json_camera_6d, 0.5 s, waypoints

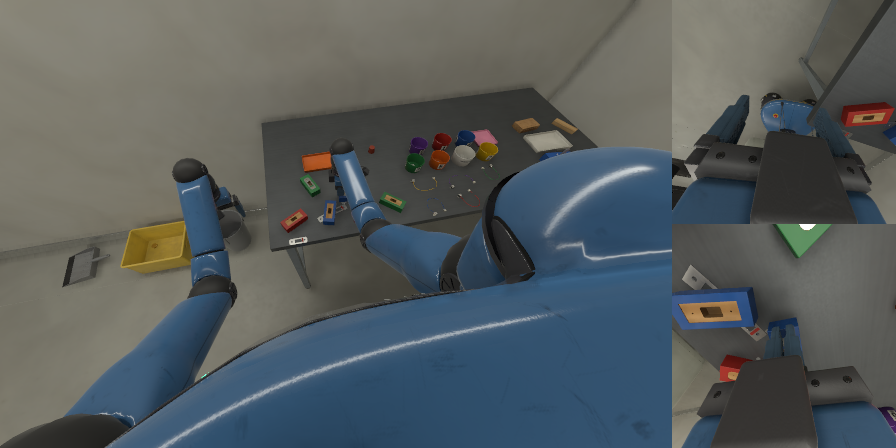R 19 -134 927, 0 48 88, -5 -87 48, 7. L -375 -23 773, 0 49 87, 92 -35 19, 94. Camera 788, 0 -49 -87
{"right": {"position": [0.019, -0.134, 0.927], "rotation": [-0.999, 0.047, -0.025, -0.053, -0.874, 0.483], "gripper": 0.007}, "left": {"position": [-0.375, -0.023, 0.773], "rotation": [-0.398, -0.801, 0.448, 0.917, -0.348, 0.194], "gripper": 0.094}}

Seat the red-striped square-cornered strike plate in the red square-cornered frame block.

{"right": {"position": [0.037, -0.142, 0.915], "rotation": [-0.998, 0.055, -0.030, -0.063, -0.869, 0.490], "gripper": 0.044}, "left": {"position": [-0.375, -0.023, 0.774], "rotation": [-0.398, -0.801, 0.448, 0.917, -0.348, 0.194], "gripper": 0.094}}
